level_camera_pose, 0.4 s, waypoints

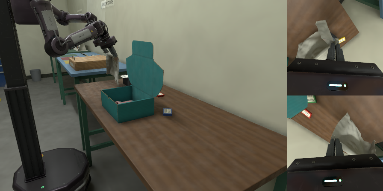R -197 176 1357, 42 88 23, -87 32 37, 2. L -299 176 1580, 42 88 22, 29 -37 88, 3. Base. Camera 446, 0 33 94, 100 0 0
R451544589542588523413532537002 L425544645542588522529463588003 B500500500

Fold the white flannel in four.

R458537592546585525413537533001 L428537647546585525520463591005
